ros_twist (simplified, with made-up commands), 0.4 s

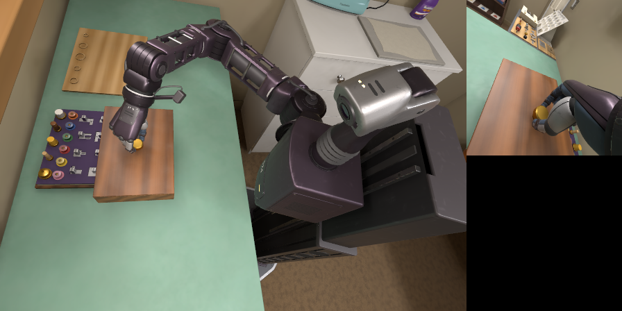R 448 5 946, -1 0 -100, 20 98 0, 13, tips 13 21 104, 12 56 105, 6 38 53, -8 35 47, -18 35 43. Base. Camera 279 261 1490, -11 -48 -87, -95 -19 23

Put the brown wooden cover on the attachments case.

twist: {linear: {x: 0.177, y: -0.010, z: 0.012}, angular: {x: 0.00, y: 0.02, z: -0.04}}
gripper: {position: 0.000}
thumb: {thumb_x: 0.000, thumb_y: 0.000, thumb_z: 0.000}
index: {index_x: 0.000, index_y: 0.000, index_z: 0.000}
middle: {middle_x: 0.000, middle_y: 0.000, middle_z: 0.000}
ring: {ring_x: 0.000, ring_y: 0.000, ring_z: 0.000}
little: {little_x: 0.000, little_y: 0.000, little_z: 0.000}
cmd_vel: {linear: {x: 0.000, y: 0.000}, angular: {z: 0.000}}
